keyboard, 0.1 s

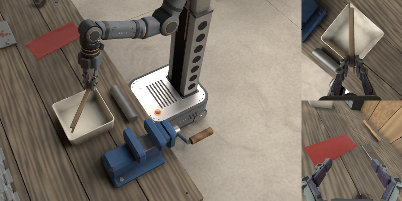R -499 1032 1304, -24 59 -78, -95 -32 5, 106. L -223 1028 789, -10 95 -29, -95 0 31, 17. Camera 2050, 1 82 57, 100 -1 0

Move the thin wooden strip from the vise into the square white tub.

L> f12 w1 i1 x16
